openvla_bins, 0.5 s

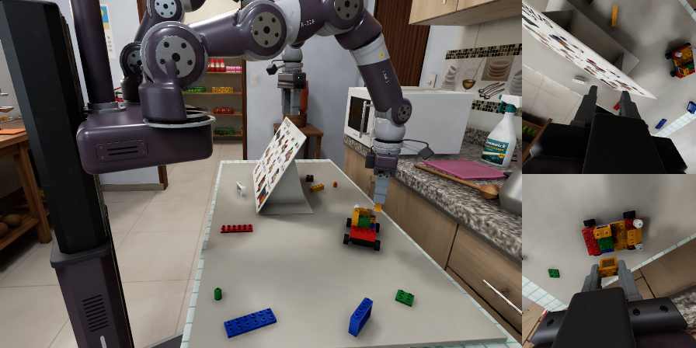R 316 59 741, 0 94 34, 35 -32 88, 31. L 99 -213 940, -1 94 34, 48 30 -82, 40. Base. Camera 1262, 1 -94 -34

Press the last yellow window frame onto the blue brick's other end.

125 156 137 129 130 128 57 128 128 128 128 128 128 108 128 128 128
